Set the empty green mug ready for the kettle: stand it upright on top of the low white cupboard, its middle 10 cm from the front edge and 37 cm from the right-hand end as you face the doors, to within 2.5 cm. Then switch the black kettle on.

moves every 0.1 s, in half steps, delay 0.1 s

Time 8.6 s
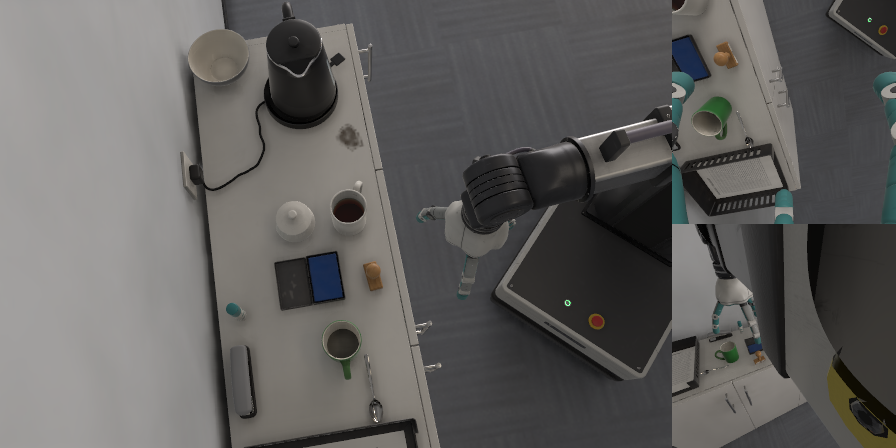C572 R539734315500600500582500442142t500418647i571541647m429541647e564672322

hold
R496500499500502503500t500504500i497498500m503498500
R489500495497506509500t500507500i494497500m506497500
R480498489495510514500t500510500i492495500m508495500
R472496486490514521500t500510500i491495500m509495500
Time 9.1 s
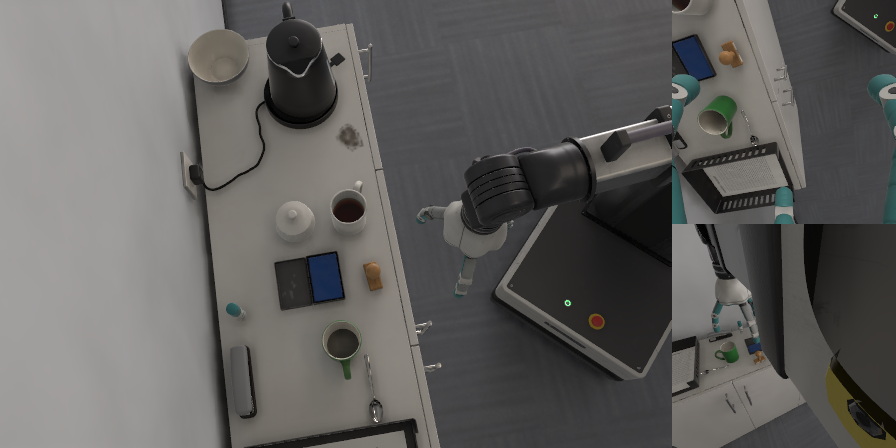C572 R537734314494600498579503439134t500425647i565537647m435537647e565672322

R466494484488518524500t500509500i491495500m509495500
R462490482485520527500t500507500i497498500m503498500
R460486484481520526500i497498500m503498500
R460482484478518526500t500498501i495497501m505497501
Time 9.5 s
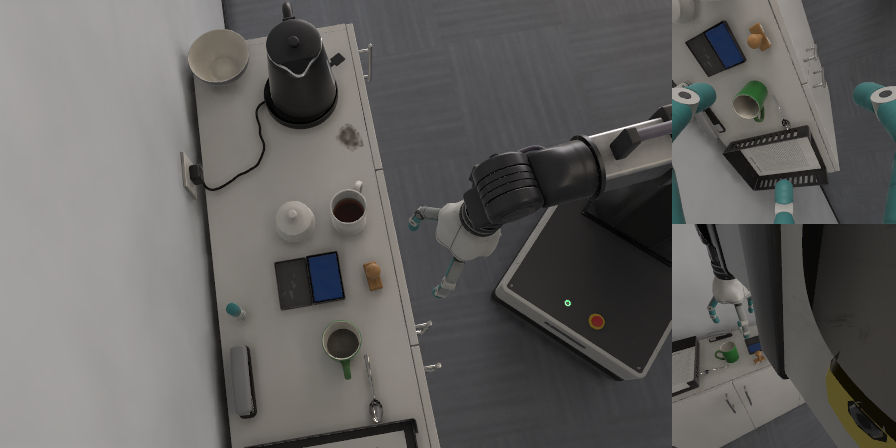C572 R529732310477597490569509429116t500435647i558533647m442533647e568672323

R460480484475518523500t500510501i478488500m522488500
R462478482475518520500t500499499i499500499m501500499
R460474484472516517500t500500499i501501499m499501499
R460472484469514517500i510506499m490506499
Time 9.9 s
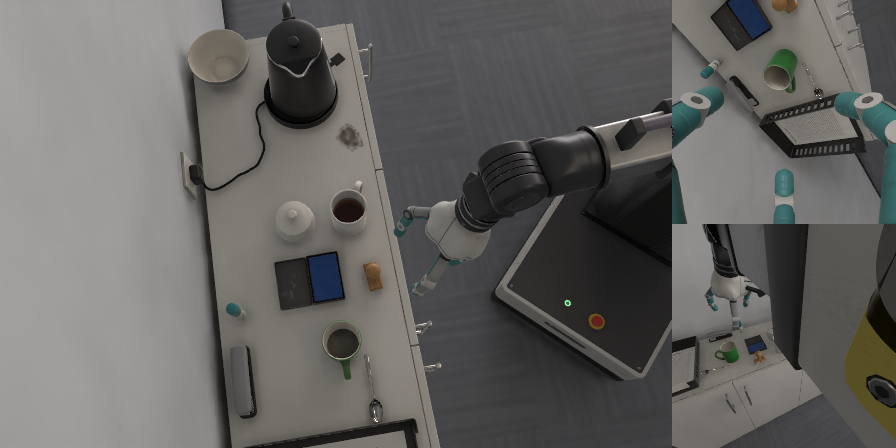C572 R520727307461589477559505419104t500437647i550529647m450529647e569672327

R460468484468514516500
R463466484468512513500
R463466484465512510500
R462464485465510508500i501500500m499500500
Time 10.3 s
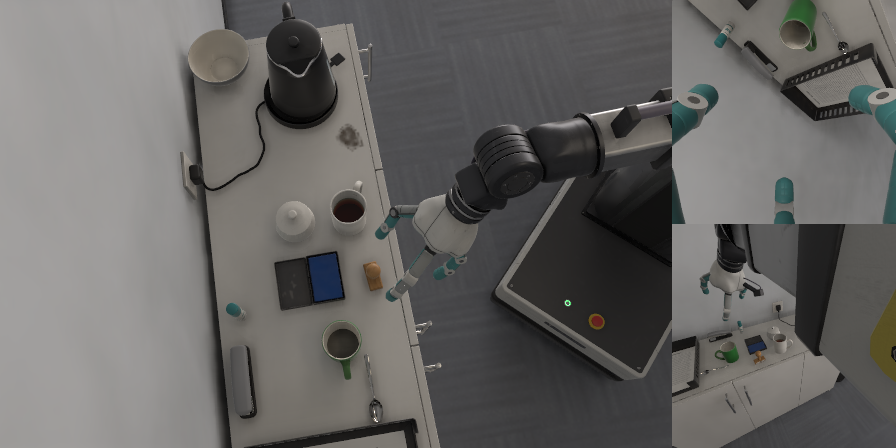C572 R512720303451578461552490415112t500436647i555532647m445532647e567672331

R463462484465510508500
R464460485463508506500
R466460486463506503500
R467462488467504502500
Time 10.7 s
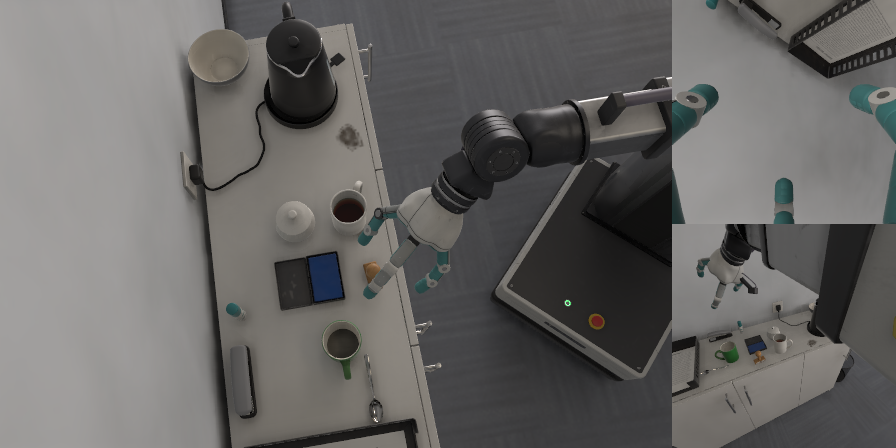C572 R505712299446565447547471417112t500436647i555532647m445532647e563672336

R472468489473504502500
R483476492480502500500
R491486494489500500500
hold
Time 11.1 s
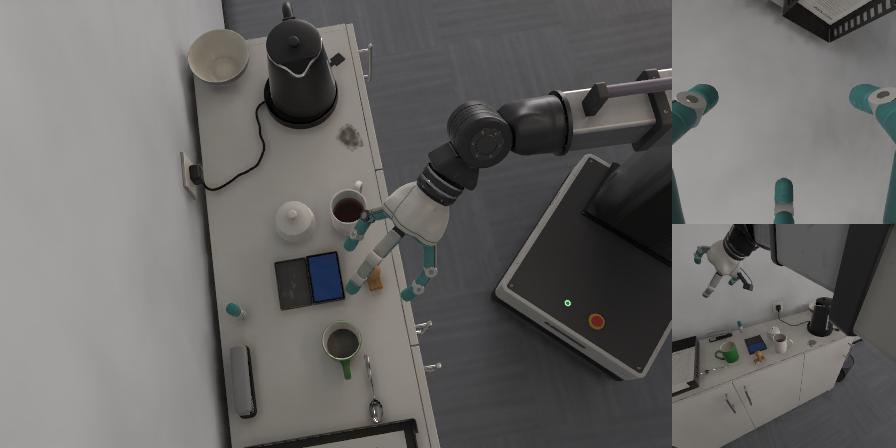C572 R500707298445557439546459421112t500436647i555532647m445532647e560672338

R499498499
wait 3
R500504500
R500510500e500512500
R500520500e500520500
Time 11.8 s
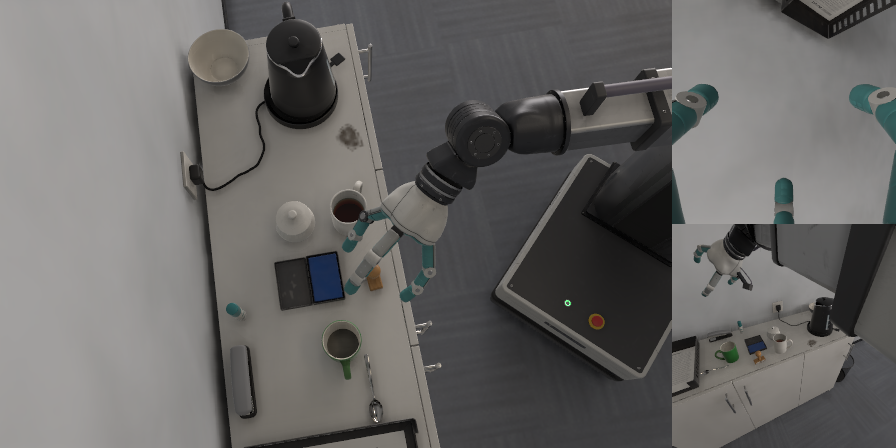C572 R500708298445556439546459421112t500436647i555532647m445532647e559673338

R500528500e500528500
R500536500e500536500
R500542500e500542500
R500550500e499546499
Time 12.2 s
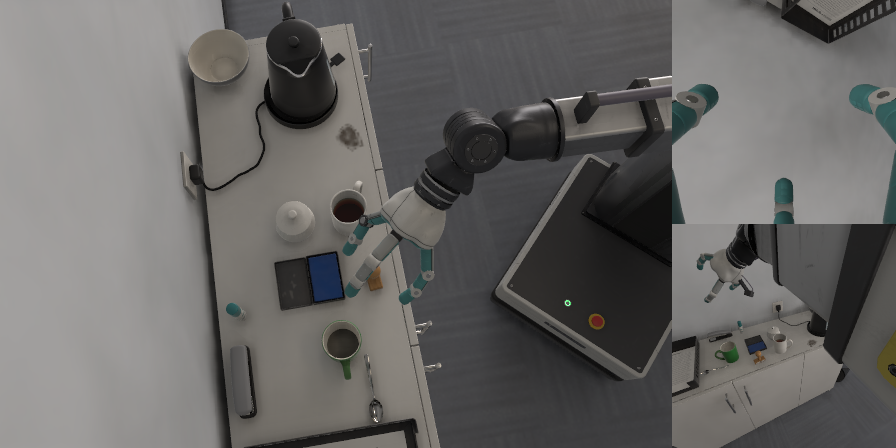C572 R500714298445556439546459421112t500436647i555532647m445532647e559680338

R500556500e497548497
R500560500e497548497
R500558500e499548499
R500556500e499548499
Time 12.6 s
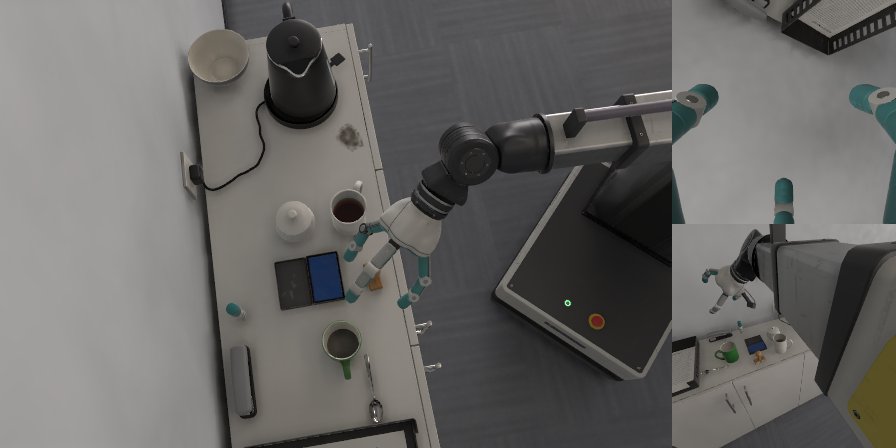C572 R500725298445558439545460421112t500436647i555532647m445532647e559690338

R500552500e500548500
R500554500e500548500
R500554500e500548500
R500554500e500548500
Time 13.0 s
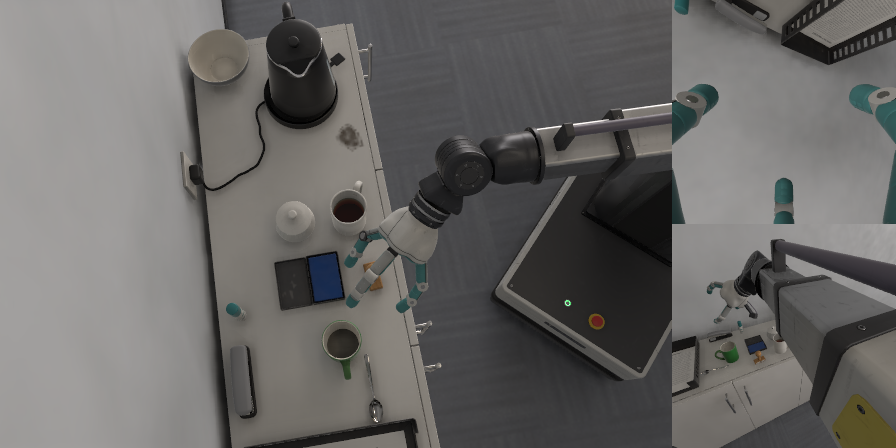C572 R500735298445558439545460421112t500436647i555532647m445532647e559700338

R500554500e500548500
R500554500e500548500
R500554500e500548500
R500554500e500548500
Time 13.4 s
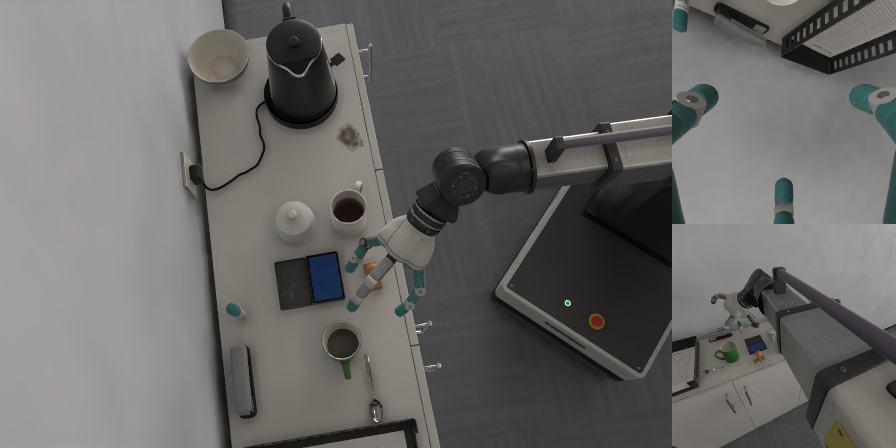C572 R500745298445558439545460421112t500436647i555532647m445532647e559710338

R500554500e500548500
R500552500e500548500
R500552500e500548500
R501552501e500548500
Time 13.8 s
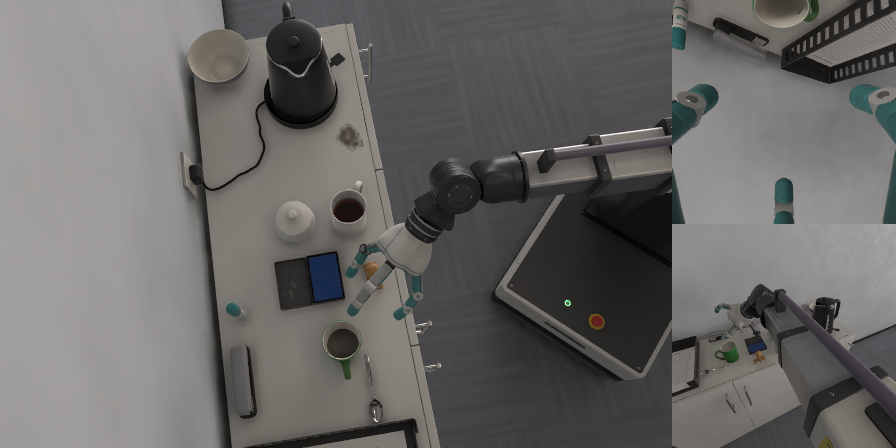C572 R500755298445558439545460421112t500436647i555532647m445532647e559720338

R500554500e500548500
R500552500e500548500
R500554500e499548499
R500554500e500548500
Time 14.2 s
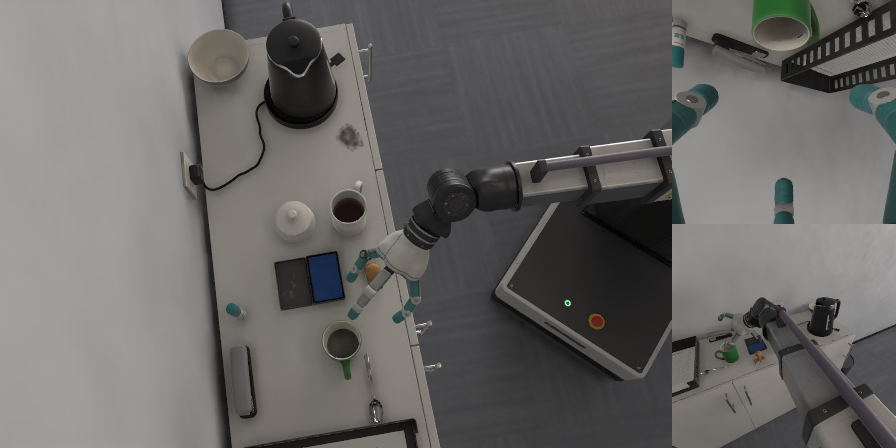C572 R500765298445557439545460421112t500436647i555532647m445532647e559730338

R500554500e499548499
R501554499e500548500
R501552499e500548500
R500554500e500548500
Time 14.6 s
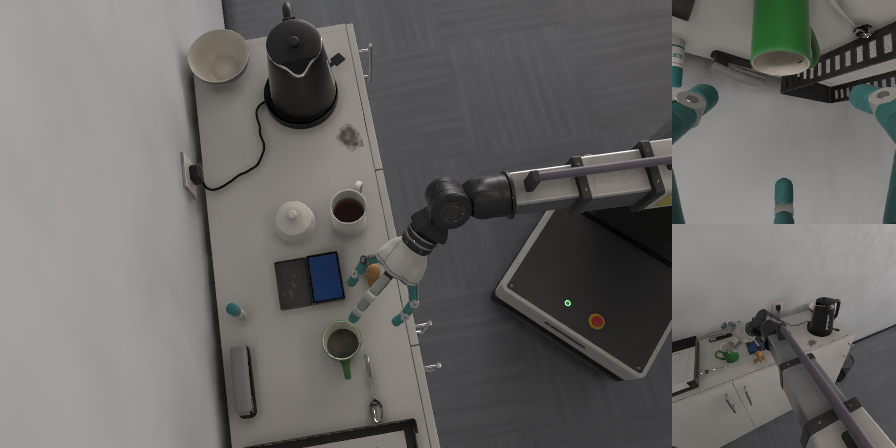C572 R500775297445558439545460421112t500436647i555532647m445532647e559740338

R500552500e499548501
R500554500e500548500
R500552500e500548500
R500550500e500548500
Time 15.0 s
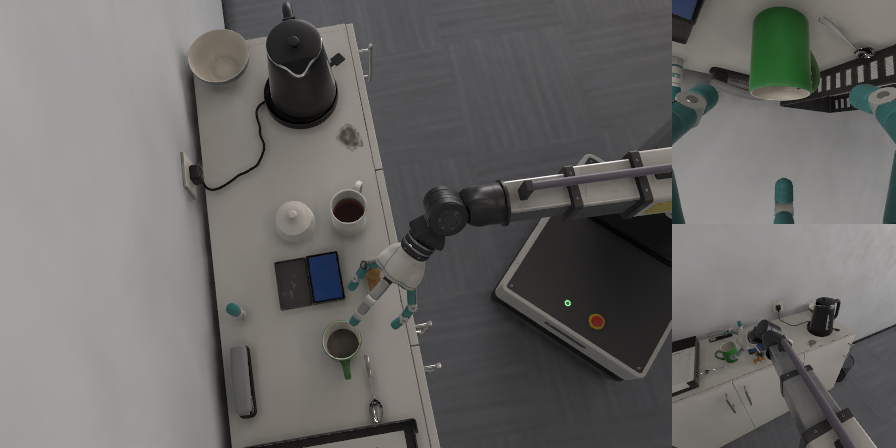C572 R500785297445558439545460421112t500436647i555532647m445532647e559750338

R500542500e503548503
R500532500e503538503
R500522500e501526501
R500512500e500514500
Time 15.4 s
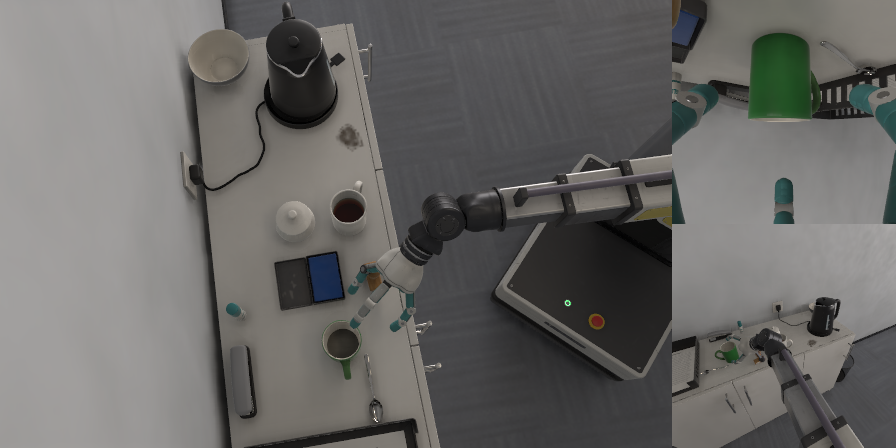C572 R500792297445556439546459421112t500436647i555532647m445532647e560757338

hold
hold
R499500499
R491500492
R480500483
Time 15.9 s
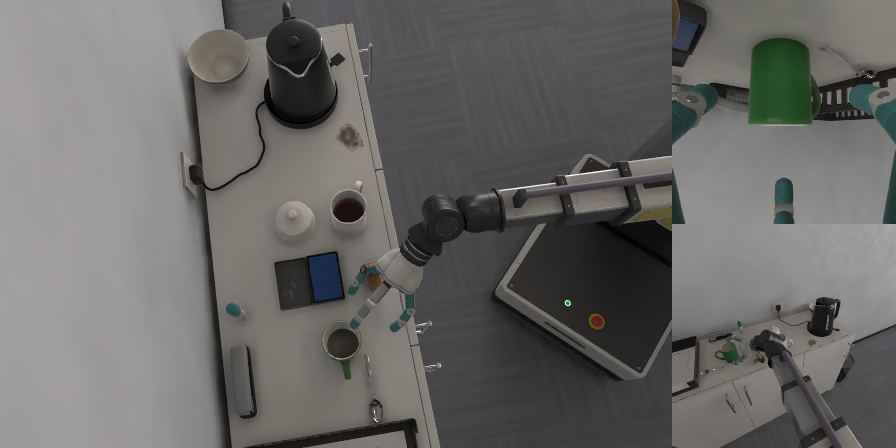C572 R500793297445556439546459421112t500436647i555532647m445532647e559758338

R467502471
R460504464501500499500
R460506461503500497500
R461508462503500497500
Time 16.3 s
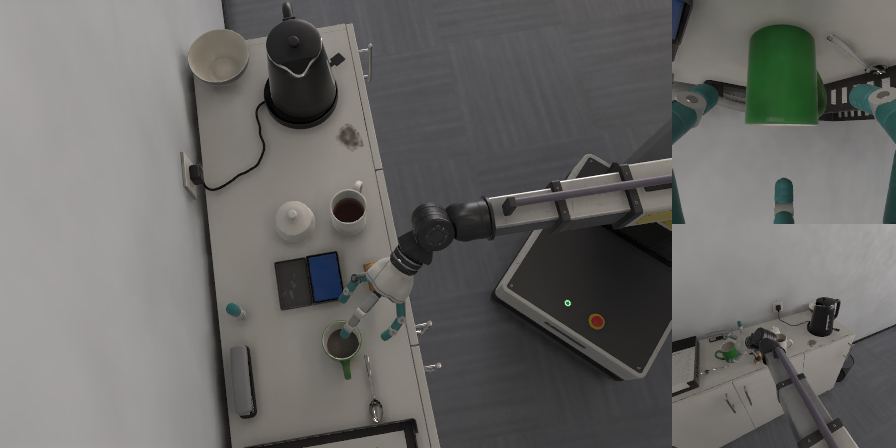C572 R493793291445557439546459421112t500436647i555532647m445532647e551758332

R465508461503500497500
R466508464503500497500
R474508472503500497500
R481506479
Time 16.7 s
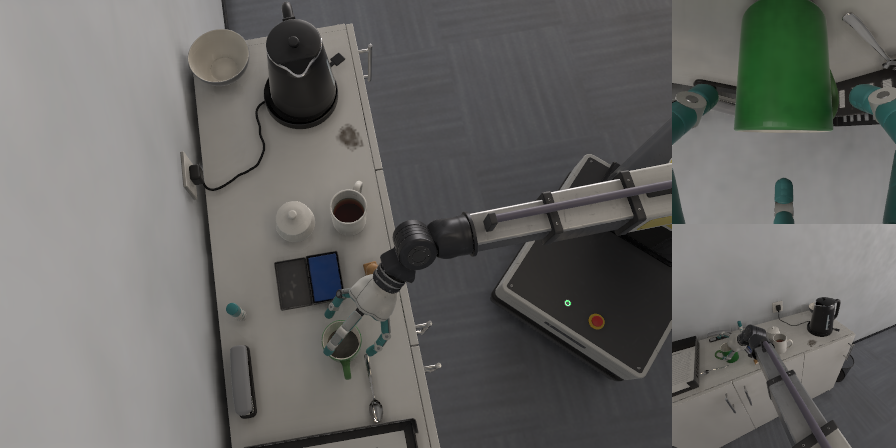C572 R486795284446560440545460420112t500436647i555532647m445532647e543758325

R491502489
hold
R500500500500500500500
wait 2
Rt500504500i497499500m503499500
Rt500507500i494497500m506497500
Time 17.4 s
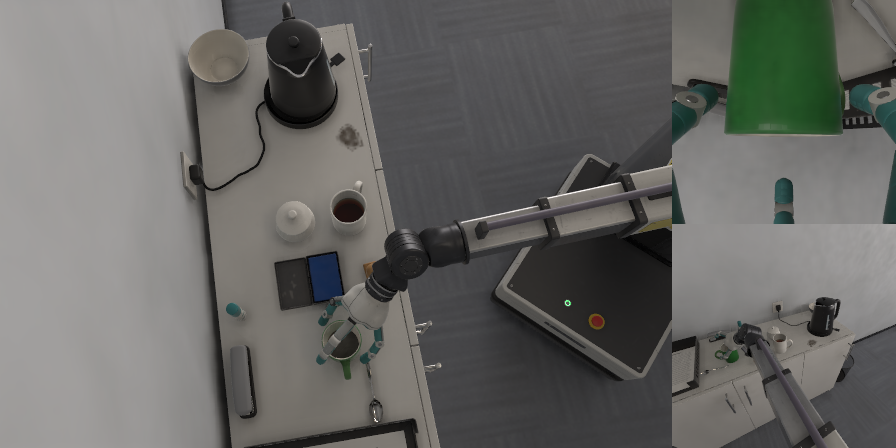C572 R485795282447561441545460420111t500437647i555532647m445532647e542758323

Rt500510500i492495500m508495500
Rt500509500i491494500m509494500
Rt500507500i490494500m510494500
Rt500505500i490494500m510494500
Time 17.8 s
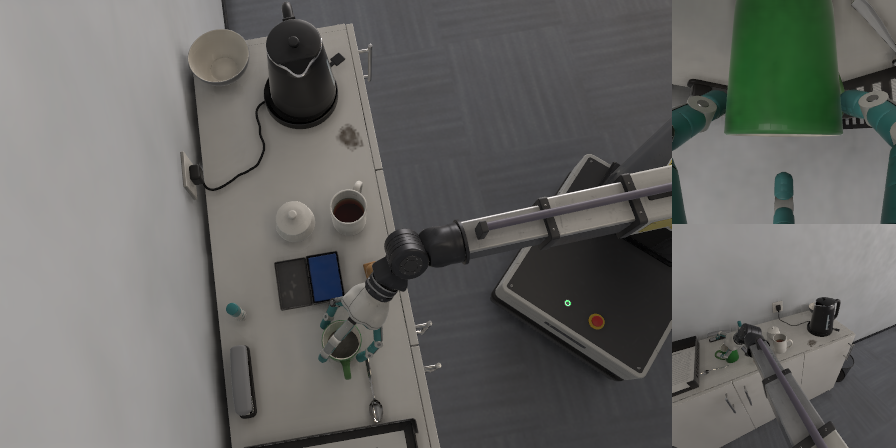C572 R485795282447561441545460420089t500447647i545526647m455526647e542758323

Rt500495500i498499500m502499500
Rt500499500i493495499m505497499
Rt500506499i488492498m510495498
Rt500510500i485491498m512493498
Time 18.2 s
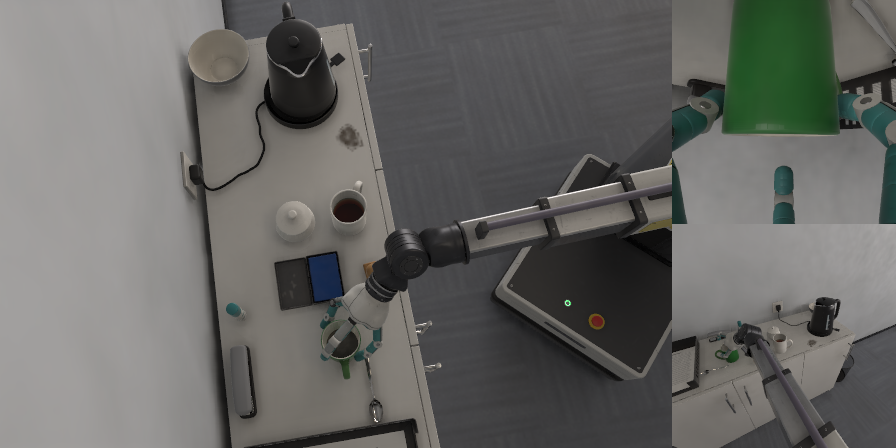C572 R485795282447561441545460420082t500445647i542524646m463521646e542758323

Rt500515498i482489496m514492497
Rt500517498i482488496m511494497
Rt500517498i484486496m507496498
Ri486483496
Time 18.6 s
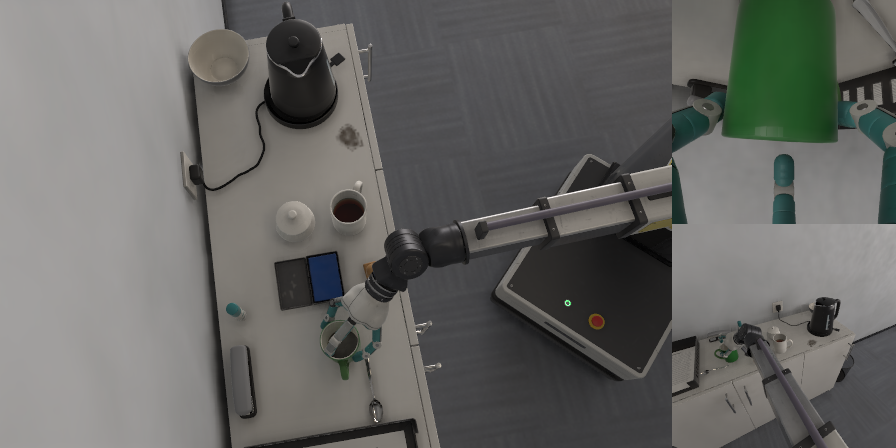C572 R484795282447561441545460420068t500448646i537527646m477514643e542758323

Ri487482496
hold
R501492501e500492500
R501480501i487481496e500480500
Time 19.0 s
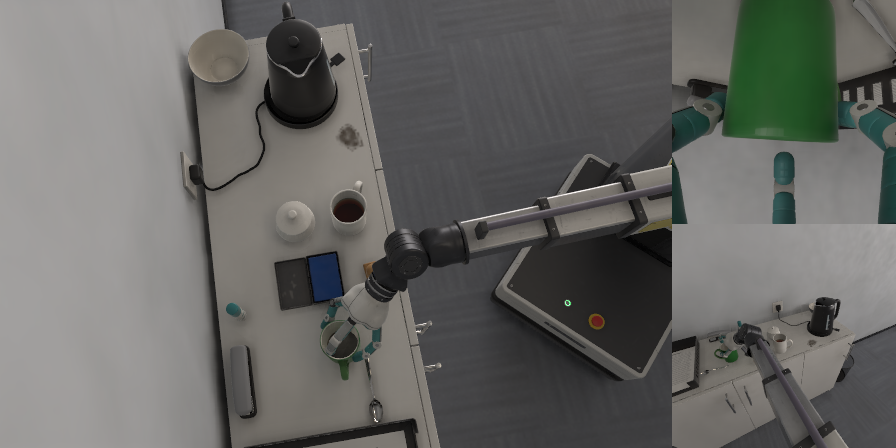C572 R484795282447561441545460420067t500448646i537527646m478513643e542758323

R501462501e501466501
R500448500e501456501
R500436500e504452504
R501438501t500515499i487480496m500500501e504452504
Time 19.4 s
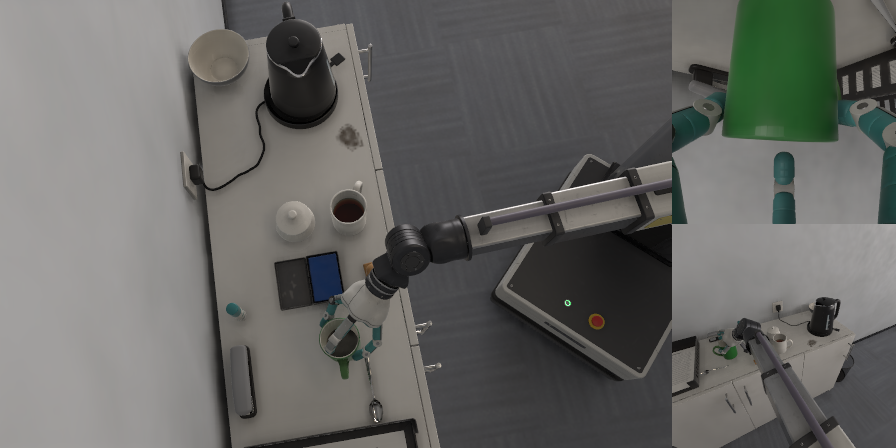C572 R484786282446559440545460420067t500448646i538526646m478513643e542749324

R501442501e503452503
R500446500e501452501
R500446500e500452500
R500446500e501452499
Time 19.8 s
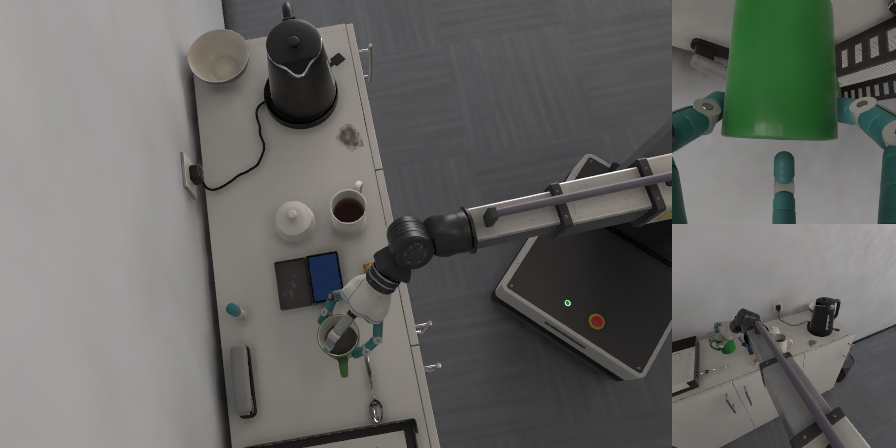C572 R484776282446559440545460420068t500447647i539525647m477513644e543739324

R501444501e503452500
R501448501e501452499
R501460501e499454496
R500476500e496470496
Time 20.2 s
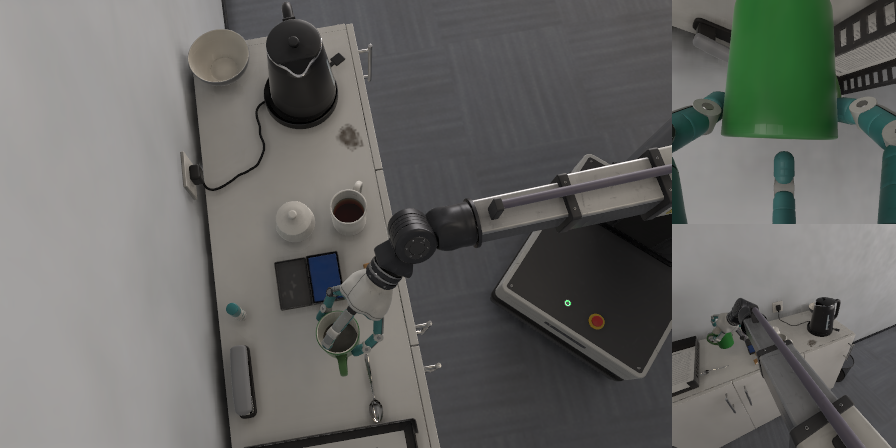C572 R485766282447560440545460420068t500447647i539525647m477513644e542729324

hold
hold
Ri487481496
hold
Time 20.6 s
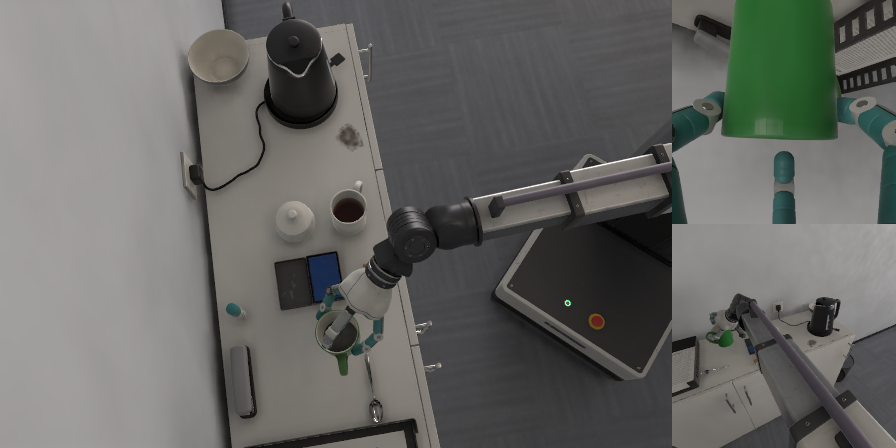C572 R484765282447561441545460420068t500447647i539525647m477513644e542728323

hold
R500500514500504500500
R499500533500506500500
R498500557500510500500
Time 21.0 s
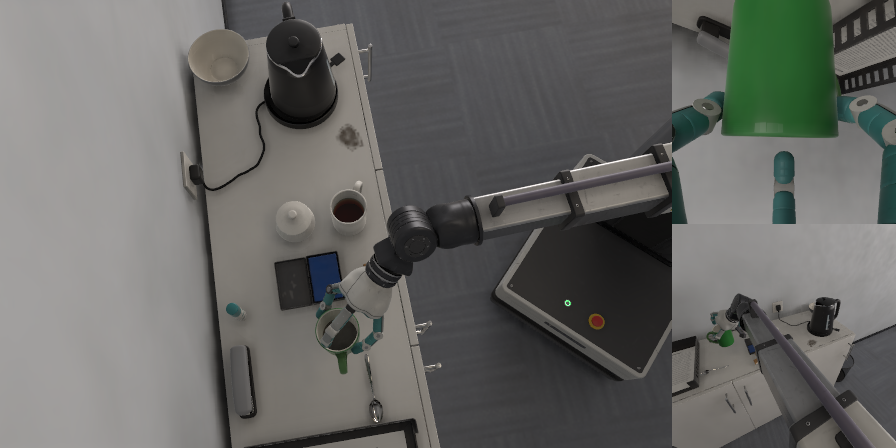C572 R484765285446561442543460419068t500447647i540524647m477513644e543728325

R497500575500512500500
R496500591500516500500
R494500603500518500500
R494500609500520500500
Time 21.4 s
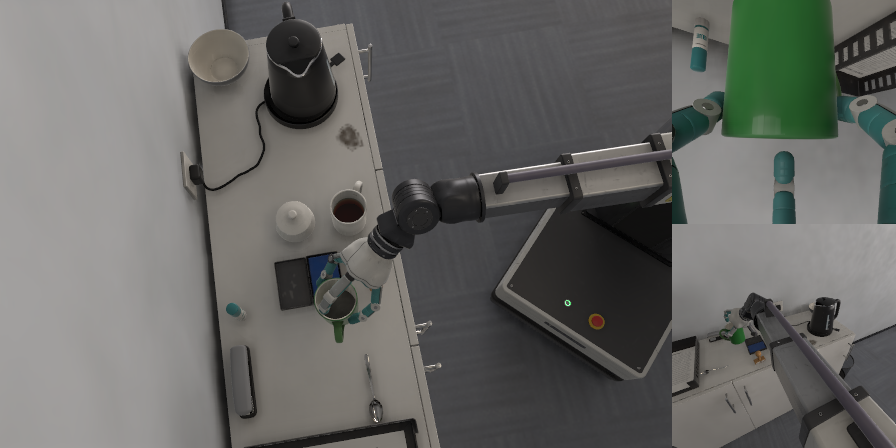C572 R483765302440561448534460415068t500447647i540524647m477513644e545728337

R494500609500520500500
R494500609500520500500
R493500610500520500500
R493500610500520500500
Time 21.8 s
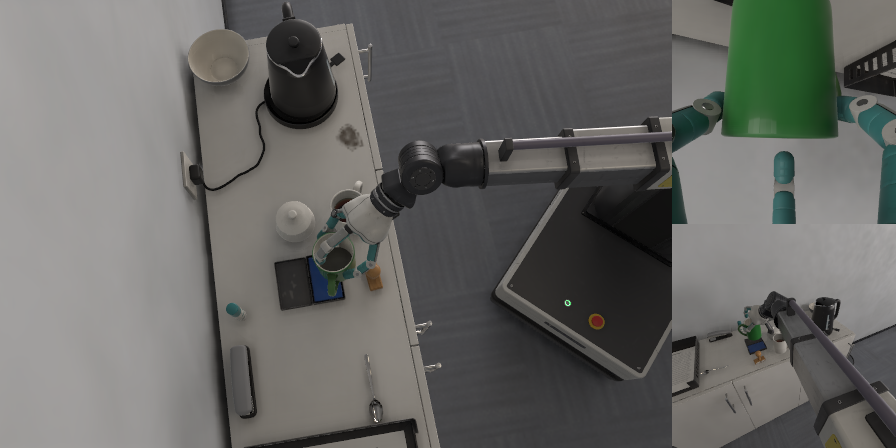C572 R481765325434561456522460411068t500447647i540524647m477513644e548728352

R494500609500520500500
R494500609500518500500
R494500609500518500500
R493500610501520501500
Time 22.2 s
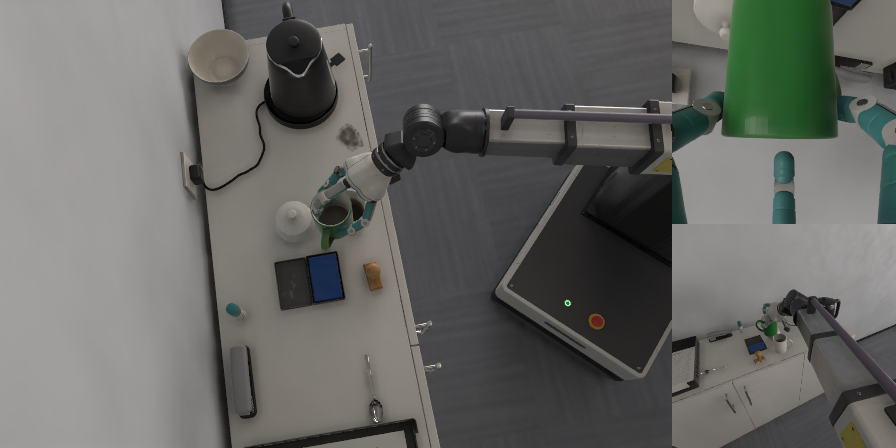C572 R480765347429561465511460409068t500447647i540524647m477513644e549728367

R492500609501520501500
R493500610500520500500
R494500609500520500500
R494500606500520500500
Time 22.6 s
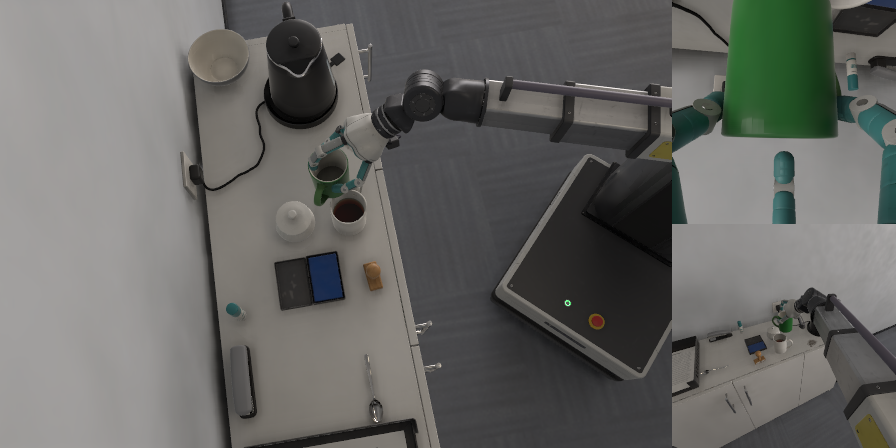C572 R478765370424560475498460408068t500447647i540524647m477513644e550728381

R493500602501518499500
R493500591501516499500
R497500575500514500500
R499498552500510500500
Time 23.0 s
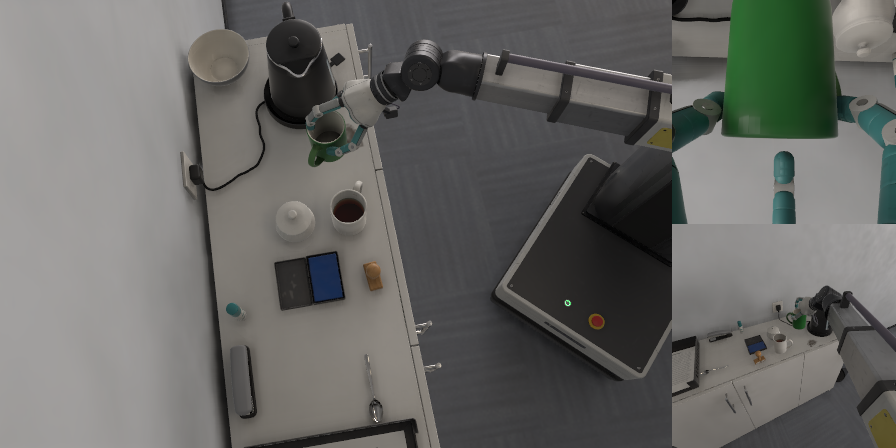C572 R477765389422561484488460409068t500447647i540524647m477513644e549728392

R499500535500508500500
R499500516
hold
hold
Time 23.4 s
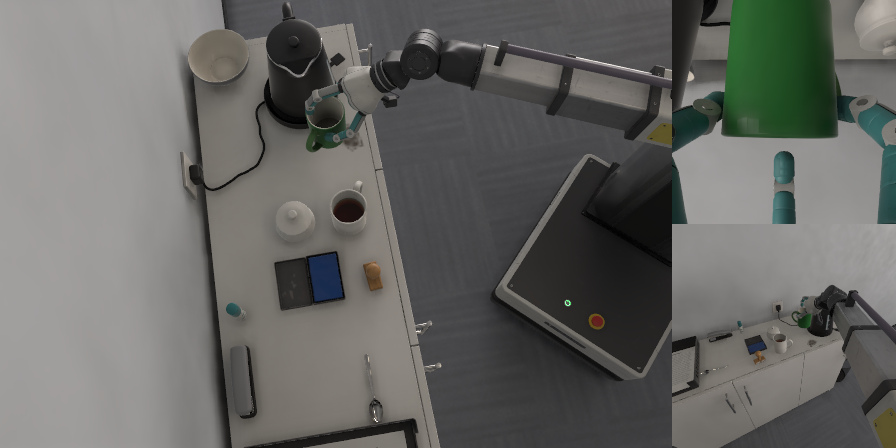C572 R476765394422561486485460410068t500447647i540524647m477513644e549728395

hold
R500508500e500508500
R501520501e500522500
R501536501e500536500
R501550499e497544500
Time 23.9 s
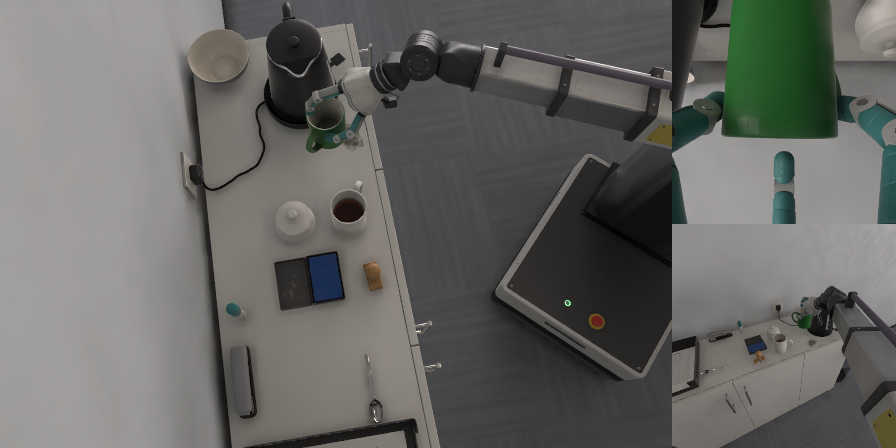C572 R477768394422561487485460410068t500447647i540524647m477513644e549732395

R501562499e493548499
R500560500e496548499
R500552500e497548500
R500550500e500548500
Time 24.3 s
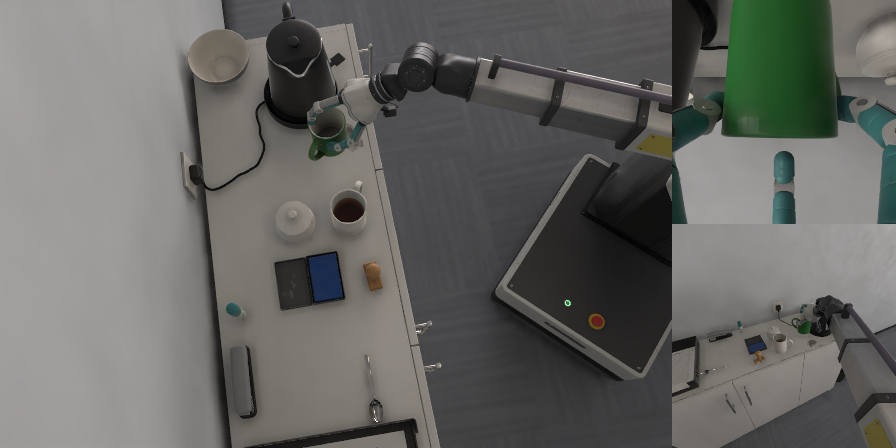C572 R477779394423562487484461410068t500447647i540524647m477513644e549742395

R500554500e500548500
R501554501e499548499
R503554500e500548500
R503550500e501548499
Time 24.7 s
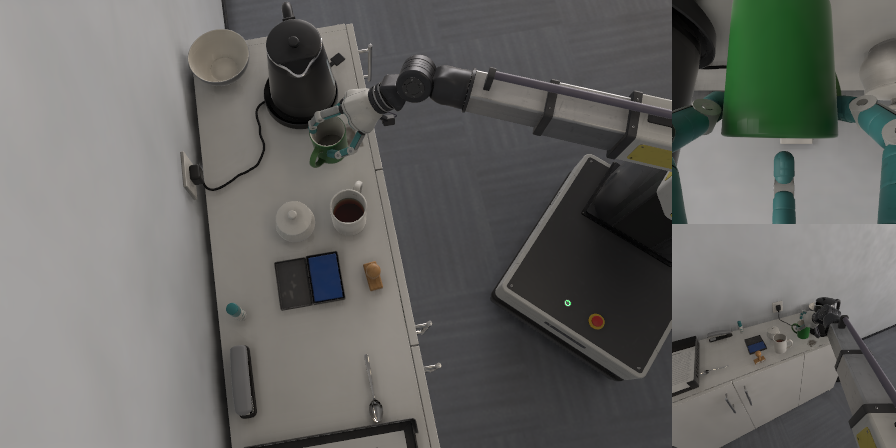C572 R477789394423562487484460410068t500447647i540524647m477513644e549752395

R500542500e504548499
R500526500e503532500
hold
hold
